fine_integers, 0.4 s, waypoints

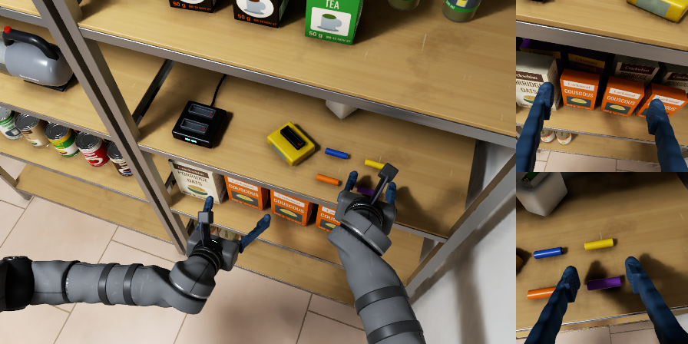R 751 -191 878, 75 17 -64, 22 -98 0, 63. L 585 40 777, 84 20 -50, 23 -97 0, 124. Camera 280 -268 1722, 39 30 -87, 55 -83 -4
75141,-19121,87772,-27483,-3091,-12852,6284,58547,4041,77748,-26075,-3093,-15040,12350

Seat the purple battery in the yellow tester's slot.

75275,-19051,86592,-27490,-3056,-12864,6284,58541,4038,77750,-26079,-3092,-15042,12350
